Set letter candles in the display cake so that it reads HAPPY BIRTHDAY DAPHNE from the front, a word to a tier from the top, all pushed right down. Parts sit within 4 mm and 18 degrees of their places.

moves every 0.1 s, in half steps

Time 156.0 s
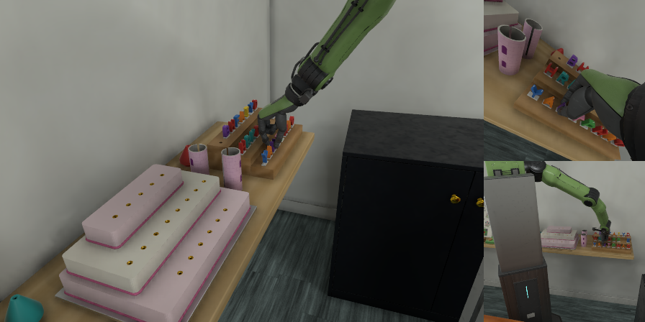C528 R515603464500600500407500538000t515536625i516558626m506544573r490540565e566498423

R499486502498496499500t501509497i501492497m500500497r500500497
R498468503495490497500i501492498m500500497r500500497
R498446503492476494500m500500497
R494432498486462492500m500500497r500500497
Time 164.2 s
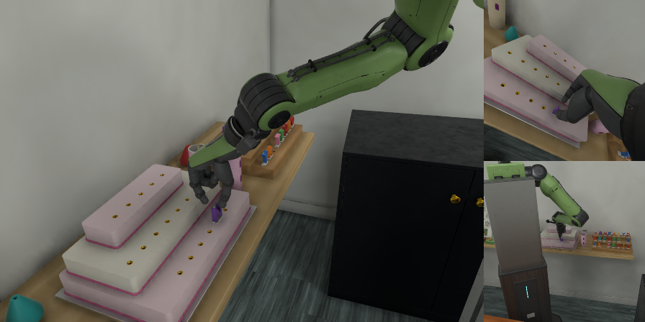C528 R482592384501600499408501538010t515529625i515565626m507543574r490540566e571526405

R500498500
hold
R502494504502498501500
R508480510503494502500
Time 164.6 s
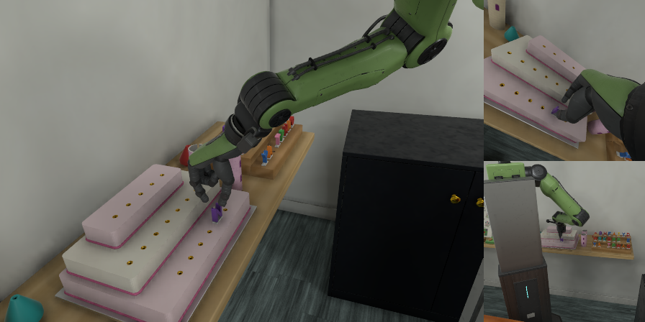C528 R482591385500600500407500537010t515529625i515565626m507543574r490540566e571525406

R520480524502482504500
R536500542499464504500
R548524553494450501500
R554536552487446498500
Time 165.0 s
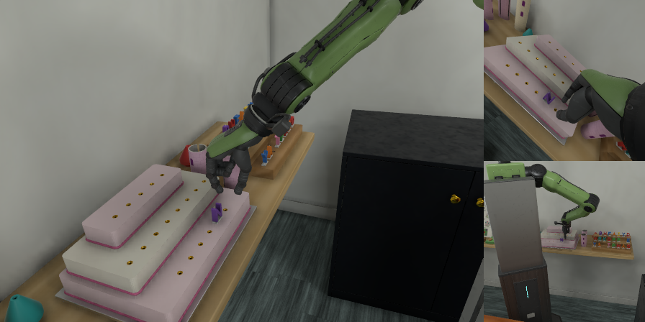C528 R491593394499600498400499508010t515529625i515565626m507543574r490540566e569505422

R554536548480452498500
R553528547476460500500
R555518551474468502500
R554506559474476502500
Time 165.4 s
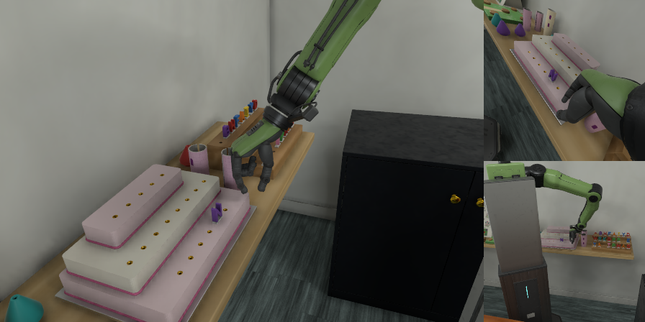C528 R502598405502598480402498480010t515529625i515565626m507543574r490540566e565493429

R549498573477486501500
R538488595481496499500
R526482613489508495500
R515482625496520492500
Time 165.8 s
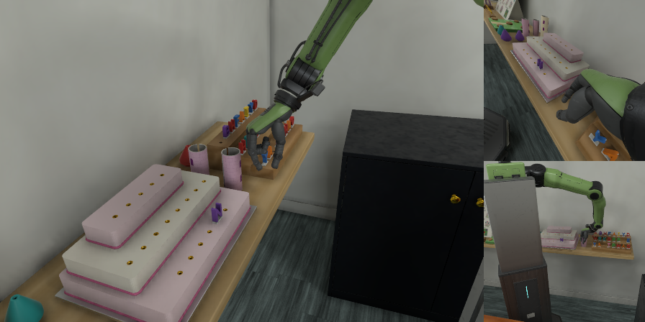C528 R509595427504595469402498481010t515529625i515565626m507543574r490540566e563489430

R509486626503530492500
R510492625507538493500
R512500611509540494500
R514508585510538497500
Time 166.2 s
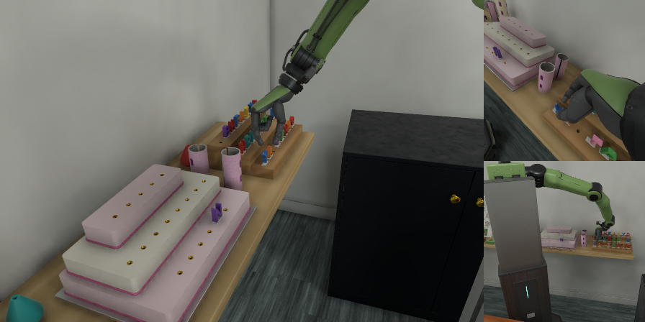C528 R512594453501596473400503508010t515529625i515565626m507543574r490540566e561491430

R510510556508528499500
R504506525506514499500
hold
hold
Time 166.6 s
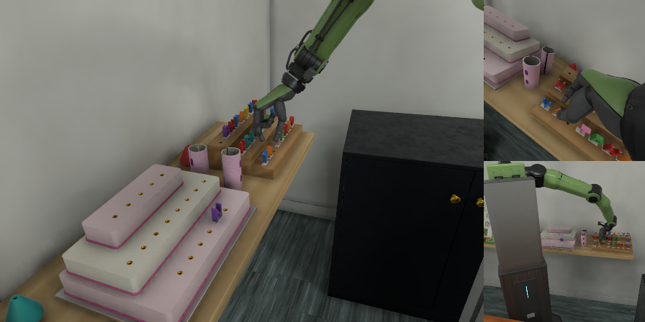C528 R512595458499597475402503518010t515529625i515565626m507543574r490540566e562494429

R500500500502500501500
R500500500
hold
R500504497502502501500
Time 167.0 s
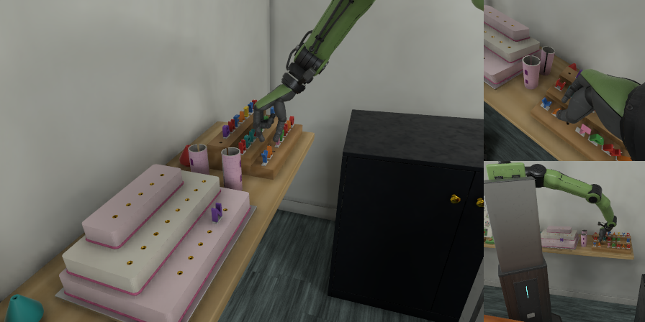C528 R512595458498597476402503518010t515529625i515565626m507543574r490540566e562494429

R501512498502508501500
R501522498503514500500
R501530498504520501500
R501534498506520502500
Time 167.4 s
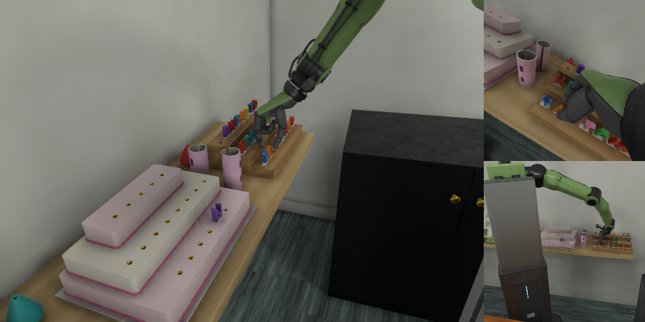C528 R512601458495597478404502529010t515529625i515565626m507543574r490540566e564497427

R501532498505518503500
R500522497503514502500
R501510498
hold
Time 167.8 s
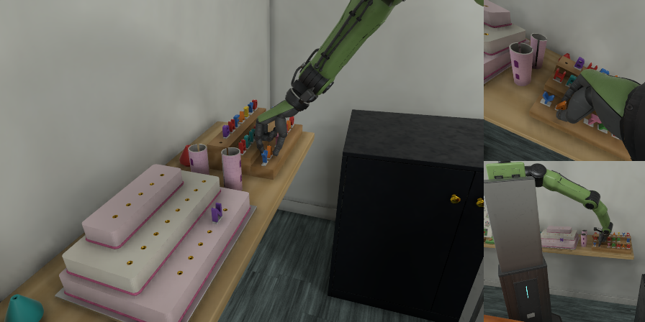C528 R513605458492598481407500537010t515529625i515565626m507543574r490540566e566502424

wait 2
Rt500506500i501494500
hold
Rt500506500i501493500
Rt500505500i500494500
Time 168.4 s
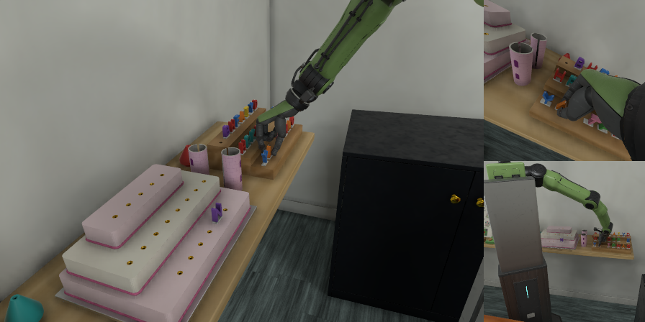C528 R512605458492598481407500537001t515535625i516559626m507543574r490540566e566502424

Rt500505500i500494500
Rt500504498i500496498
Rt501508497i502492497m500500498r500500498
Rm500500497r500500497
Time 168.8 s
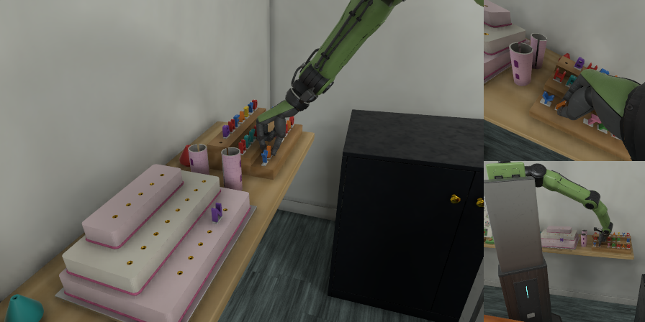C528 R512605458492598481407500537000t515535625i516557626m507543574r490540566e566502424

R500496500500498500500t501509497i502491497m500500497r500500497
R499484502498492499500i501491497m500500497r500500497
R498466503497482498500
R498444503492470497500t501508498m500500497r500500497
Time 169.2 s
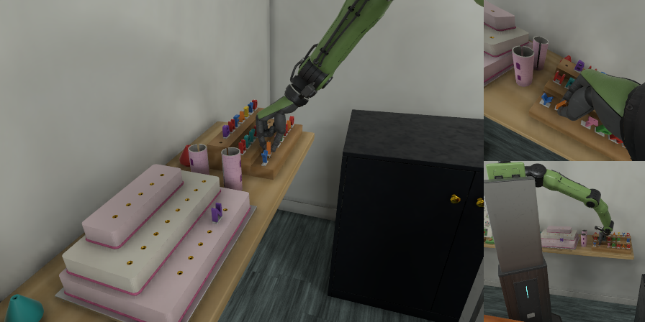C528 R512602458494598480405501533000t515536624i517557626m507543570r490540562e565499426

R500438490488460496500
R508450454482454497500m500500497r500501497
R511474418478456500500
R501500391481466503500
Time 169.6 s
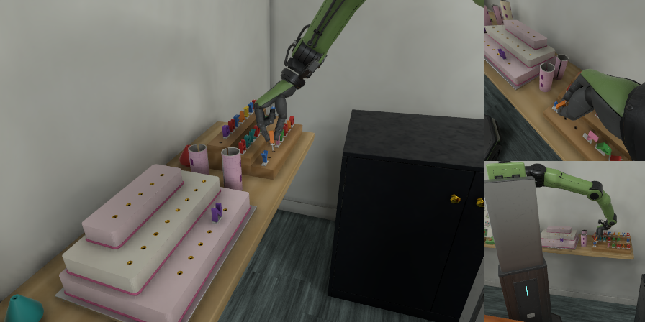C528 R514591449504595468400504499000t515536624i516557626m507543567r490541559e561489430

R490518375485476507500m500501498r500501499
R483524371490484508500
R476522371494490508500
R467518372500494507500
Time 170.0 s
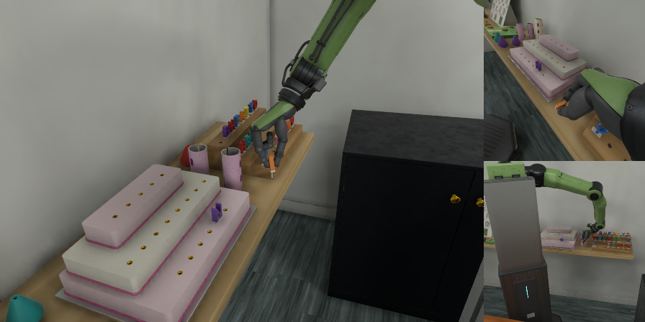C528 R511596421504592462401498485000t515536624i516557626m507544565r490542558e564490429

R461512375504500508500
R453502379510508507500
R448492386513518506500
R442482388513526506500
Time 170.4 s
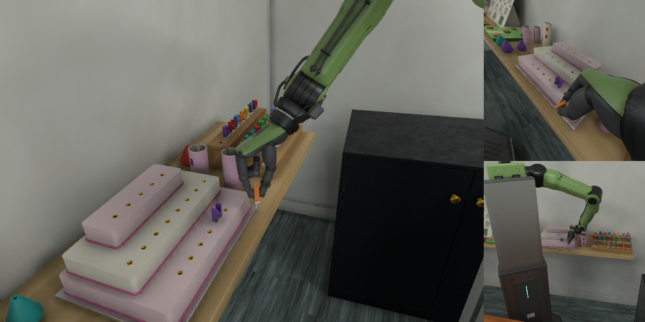C528 R501597394497595468401494491000t515536624i516557626m507544565r490542558e569496426

R435474394513534506500
R428466401514542505500
R425464411510546500500
R425464423506544495500
